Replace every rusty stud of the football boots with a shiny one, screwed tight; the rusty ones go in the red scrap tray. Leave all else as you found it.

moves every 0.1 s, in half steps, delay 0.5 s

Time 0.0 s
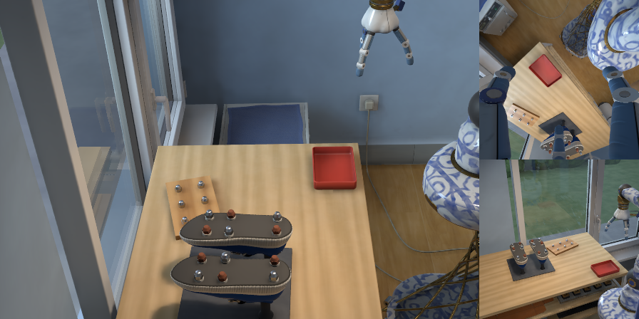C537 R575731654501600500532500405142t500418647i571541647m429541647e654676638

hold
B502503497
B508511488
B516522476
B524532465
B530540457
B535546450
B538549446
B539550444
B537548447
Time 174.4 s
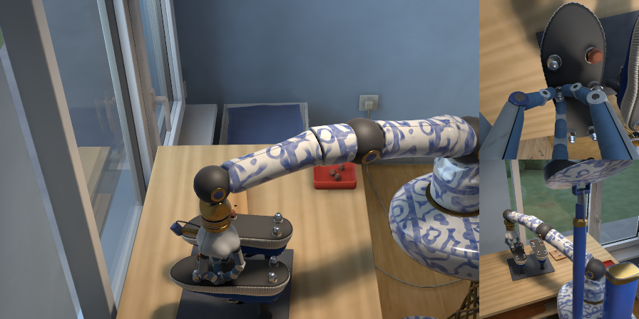C537 R472779515500600500573500569012t500486645i515503646m492509645e548717545

R493464510498504501500t500494500i503505500m493503500
R486450522499468503500i502506500m492502500
R475458541498444505500m493501501
R462478555499438507500t500499501m496500501
R457496560502438508500
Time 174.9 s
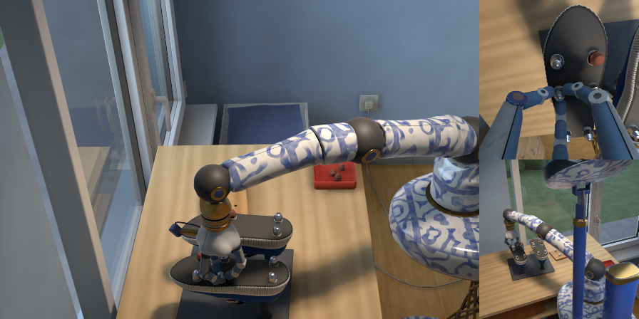C537 R472778515500600500569500573017t500483646i518504646m489510646e548717545

R464506550502438508500i500501500
R478506533501452506500
R490502516502474504500m499500500
R496500506501490502500
hold
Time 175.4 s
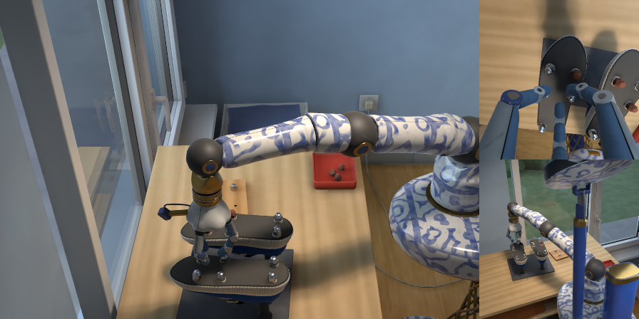C537 R466769525496600498538503592029t500477646i520510646m481512646e545717551

R500500500
hold
hold
hold
R498514501500502500500
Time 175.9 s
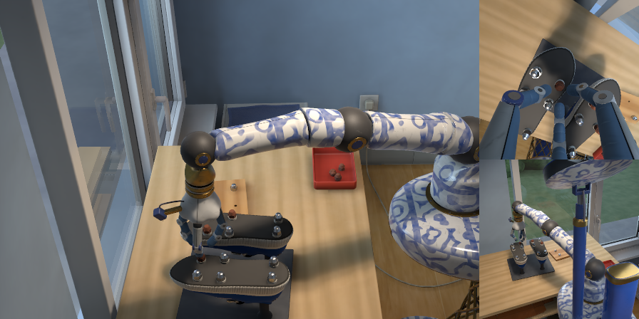C537 R461771531493600498509503600029t500477647i520511646m480512647e543717555

R494530501499504498500
R494536501
R498532501500502500500t500503500i498499500m502498500
R502522499t500509500i493496500m507496500
R502514499t500506500i491495500m509494500
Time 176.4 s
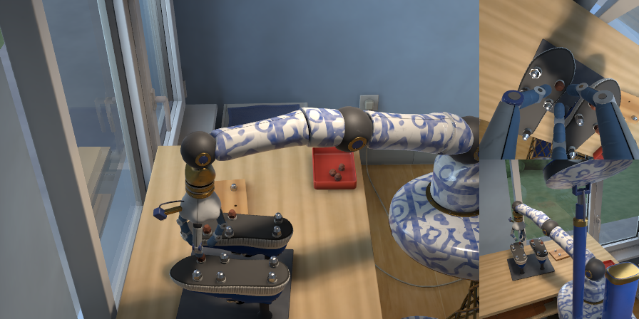C537 R461771531493600497510503599030t500477647i520511646m480512647e543717555

Rt500506500i496498500m505497500
Rt500504500i496498500m505497500
Rt500508496i492496495m509495495
Rt500515492i482490489m518490488
Rt500519488i476487483m524486482
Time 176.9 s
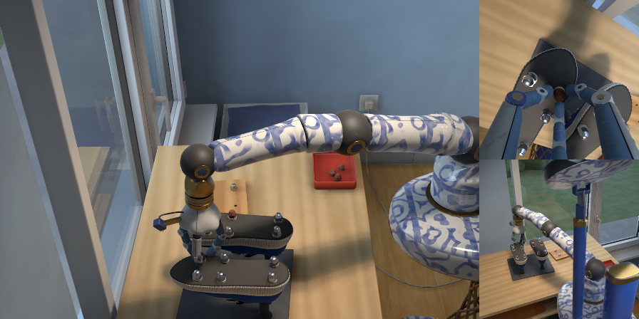C537 R461779531493600498512503599021t500483647i516509647m483510647e543719555

Rt500516491i480489487m520488486
Rt500515492i481489488m519489488
hold
hold
R499496503
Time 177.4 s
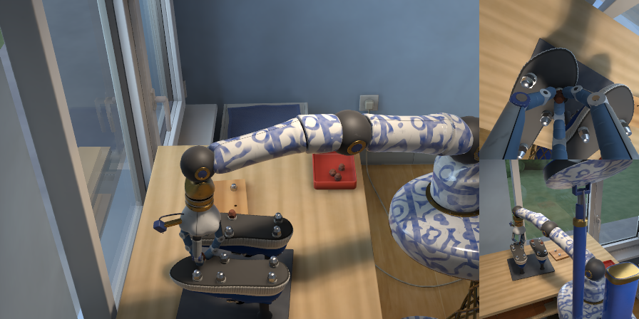C537 R461780531493600498512503599012t500486646i512507646m488507646e543719555

hold
Rt500516491i480489487m521488486
Rt500519489i477487484m523487483
Rt500521488i475486482m526485481
R501498502503474501500t500522487i474485481m527485480
R501498502505428502500
R501498502508396503500
R503498501508384503500
R504498503508380503500i479481482m530491480
R503498505508382503500i479480481m531494480
